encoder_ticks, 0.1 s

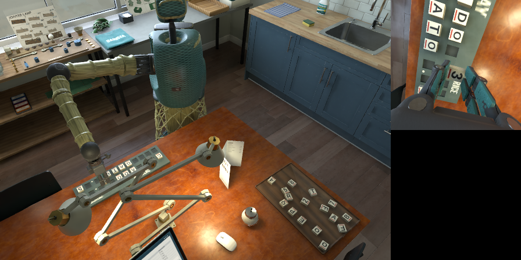R joints 121 49 42 94 -70 -66 89, 786 -391 108, 0 0 -100, 83 55 0, 35. Torso joints 572. Base. Camera 1644 110 1301, -71 0 -71, 3 100 -3
3423,2608,2526,3118,1248,1293,3056,35,572,0,0,2048

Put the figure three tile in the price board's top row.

3418,2622,2510,3111,1239,1306,3033,21,572,0,0,2048
